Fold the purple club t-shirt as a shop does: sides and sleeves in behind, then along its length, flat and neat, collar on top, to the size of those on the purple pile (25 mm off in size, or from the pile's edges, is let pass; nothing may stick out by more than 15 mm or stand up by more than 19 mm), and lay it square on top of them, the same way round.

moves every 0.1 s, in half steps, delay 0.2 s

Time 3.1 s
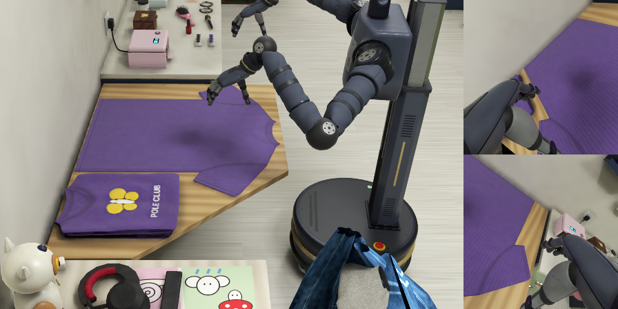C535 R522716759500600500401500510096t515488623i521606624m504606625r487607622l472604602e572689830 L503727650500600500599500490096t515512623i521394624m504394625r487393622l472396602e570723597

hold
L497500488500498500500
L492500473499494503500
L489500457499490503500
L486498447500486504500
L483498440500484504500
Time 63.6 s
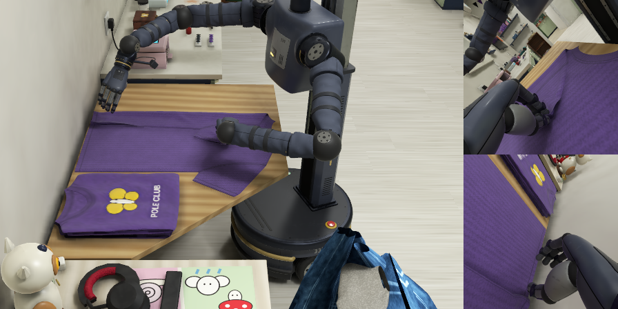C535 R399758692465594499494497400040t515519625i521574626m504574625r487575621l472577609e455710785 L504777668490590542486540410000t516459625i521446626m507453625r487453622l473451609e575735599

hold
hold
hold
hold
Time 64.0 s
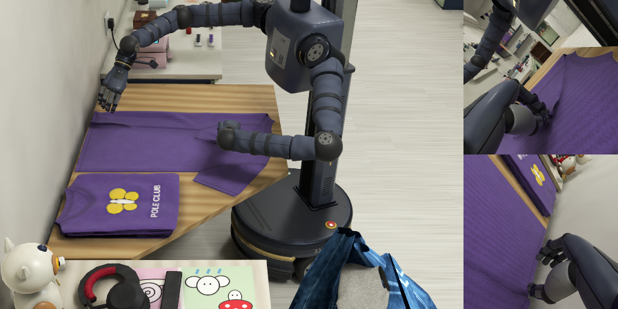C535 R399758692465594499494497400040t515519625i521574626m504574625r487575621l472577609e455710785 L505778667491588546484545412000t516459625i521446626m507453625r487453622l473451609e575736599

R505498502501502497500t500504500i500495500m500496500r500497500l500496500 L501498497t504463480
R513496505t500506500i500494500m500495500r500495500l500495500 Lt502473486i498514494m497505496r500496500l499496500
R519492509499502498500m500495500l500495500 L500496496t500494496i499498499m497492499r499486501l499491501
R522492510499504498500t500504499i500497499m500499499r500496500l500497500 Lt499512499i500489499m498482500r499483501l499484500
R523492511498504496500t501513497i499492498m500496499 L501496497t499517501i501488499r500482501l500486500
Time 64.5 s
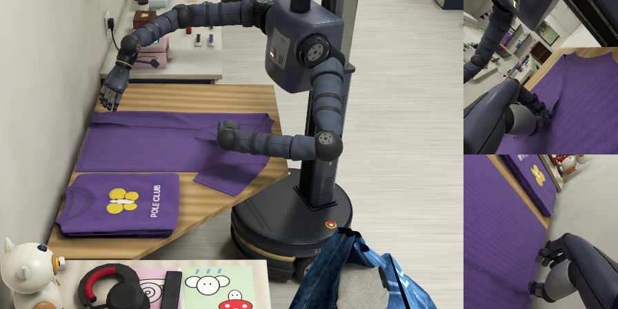C535 R401757693467594500493497400030t515524625i521569626m504569625r487571621l472572609e455709787 L505777666491588546484544412000t516458624i520444626m505451624r487448622l472447610e576735599

R528492513500504496500t500503500i500498500m500499500 L501496497t499518501i501488499m500485500r501492499l501493499
R531488514500504496500t501508498i500496499m500497499 L500496496t500508501i500495500m500494500r501496499l501494499
R535488514499504494500t499494502i500504501m500501501 L500496496t500502500i500499500
R537488518497504495500t499495501e504490527 L500488487t500499500
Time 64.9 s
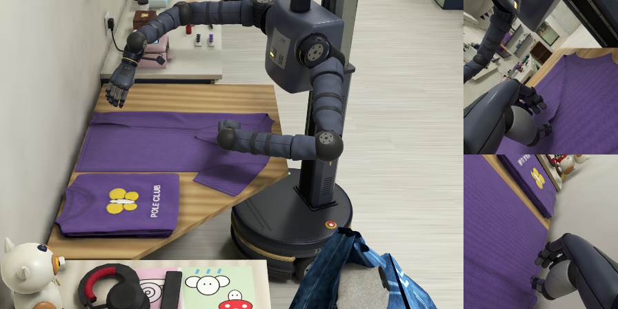C535 R407755696469595500490497401020t516531623i521564625m504567625r487569621l472571609e456708792 L505777665491588546484544412029t515475624i521431625m504432625r487432622l473433609e576735598

R540486519497504495500m500501501e505488529 L502480475
R543486517499506494500e506488528 L501474469
R544486519499506494500t500499500e506490528 L501472469500498500500
R545486521499506494500 L501470469497490499500
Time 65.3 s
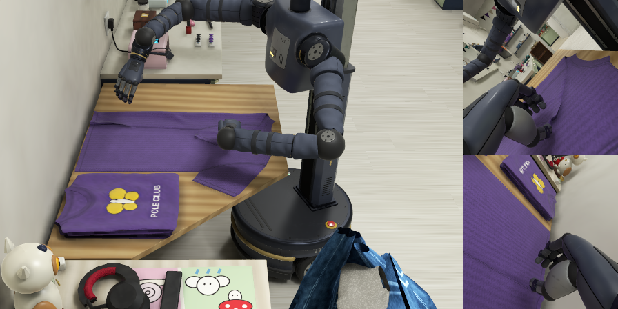C535 R416752700473596500486496401026t515526624i521567625m504568626r487568621l472571609e457706798 L505773661491588546484544412028t515474624i521432625m504432625r488431622l473430609e577732597

R548488522499506494500 L503470468494482496500
R547482520499506494500 L500464467491474495500
R548484522500506491500 L500464467491470495500
R547484520498506492500 L498464463489468496500
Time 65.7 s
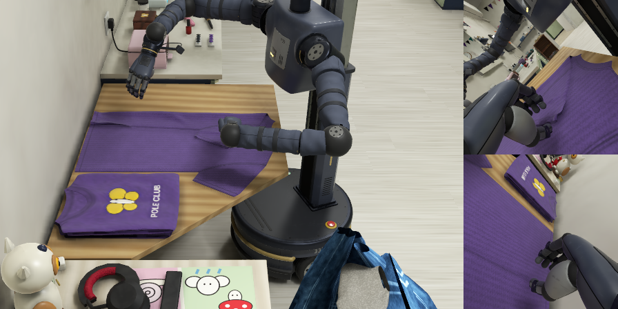C535 R426749704477597501481496402027t515526624i521568625m504568626r487568621l472571609e459704805 L505766653487590541496541409028t515474624i521432625m504432625r488431622l473430609e583726595

R547486520499506494500 L497464464489468494500
R545486521499506494500 L495464465489468494500
R545486521499506494500 L491464467489466494500
R542486520499506494500e509486524 L490466469489466494500
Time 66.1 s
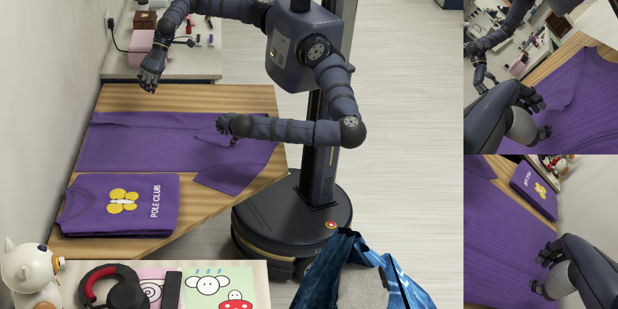C535 R437746709482598501476496403027t515526624i521568625m504568626r487568621l472571609e461703811 L504758645482594530520533408028t515474624i521432625m504432625r488431622l473430609e591718593

R540486519499504494500 L491468471489468494500
R539488517499504494500 L489470472489468496500
R535488514499504494500 L487474477491468495500
R531490514499504494500 L487476482491470495500
